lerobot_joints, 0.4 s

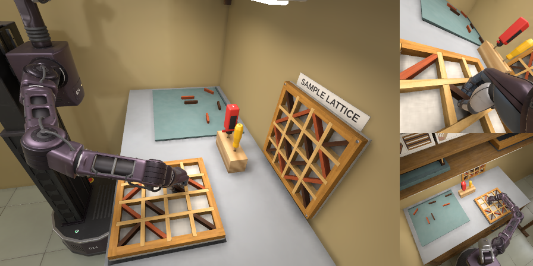R joints 62 75 -76 67 125 -56 -66, 477 -438 26, 0 3 -100, 73 68 2, 8, tips 12 28 105, 20 49 105, 5 49 106, -9 35 48, -18 34 44. Torso joints 634. Base. Camera 440 -889 614, 19 77 -61, 98 -21 5
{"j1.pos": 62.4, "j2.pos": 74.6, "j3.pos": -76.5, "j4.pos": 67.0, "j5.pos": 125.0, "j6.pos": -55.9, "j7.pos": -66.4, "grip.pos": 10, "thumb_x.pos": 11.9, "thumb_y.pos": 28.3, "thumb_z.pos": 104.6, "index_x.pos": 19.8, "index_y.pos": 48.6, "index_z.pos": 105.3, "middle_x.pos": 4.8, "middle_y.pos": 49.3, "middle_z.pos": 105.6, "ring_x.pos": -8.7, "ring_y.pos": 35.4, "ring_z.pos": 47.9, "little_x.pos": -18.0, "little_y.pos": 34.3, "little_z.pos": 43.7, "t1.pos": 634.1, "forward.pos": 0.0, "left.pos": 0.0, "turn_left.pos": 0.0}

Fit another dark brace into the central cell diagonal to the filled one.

{"j1.pos": 62.4, "j2.pos": 74.5, "j3.pos": -76.5, "j4.pos": 67.0, "j5.pos": 125.1, "j6.pos": -55.9, "j7.pos": -66.4, "grip.pos": 22, "thumb_x.pos": 11.8, "thumb_y.pos": 22.6, "thumb_z.pos": 104.8, "index_x.pos": 20.1, "index_y.pos": 54.2, "index_z.pos": 105.4, "middle_x.pos": 4.8, "middle_y.pos": 54.8, "middle_z.pos": 105.8, "ring_x.pos": -8.9, "ring_y.pos": 34.8, "ring_z.pos": 48.5, "little_x.pos": -17.7, "little_y.pos": 34.3, "little_z.pos": 43.8, "t1.pos": 634.1, "forward.pos": 0.0, "left.pos": 0.0, "turn_left.pos": 0.0}
